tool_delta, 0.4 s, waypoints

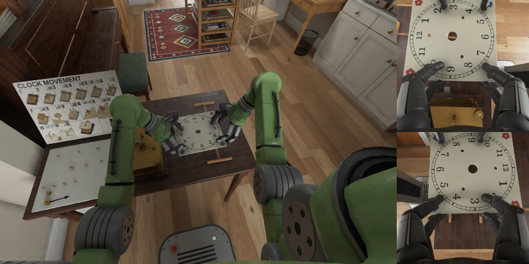R 86 583 403, -50 86 -12, -22 0 97, 70, tips 18 -43 147, 18 43 146, -18 43 146, -18 -43 146. L -78 584 365, 51 85 12, 22 0 -97, 70, tips 18 43 147, 18 -43 147, -18 -43 147, -18 43 147. Base. Camera 750, 0 82 57, 100 0 0

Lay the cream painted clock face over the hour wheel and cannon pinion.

R505501502500501499501t500498501i500498501m500502500r500502501 L506501501500501501499t500500500i500501500m500500501r500500500 B497502500
